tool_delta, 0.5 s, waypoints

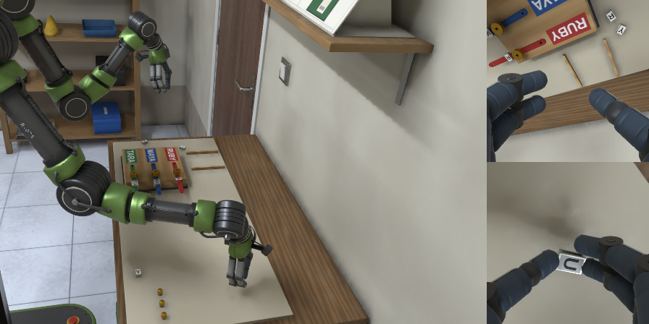R 84 897 914, 11 99 -10, -38 -6 -92, 15, tips 0 -16 143, 12 14 145, -12 18 146. L -223 647 1586, 23 96 -18, 28 11 95, 35, tips 0 27 145, 12 -25 147, -12 -26 146. Base. Camera 957, 5 51 86, 100 -10 0

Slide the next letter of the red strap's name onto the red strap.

R410428482518511368486t500504499i500500500m500493498 L500500500500500500501t500499500i500500500m500499501
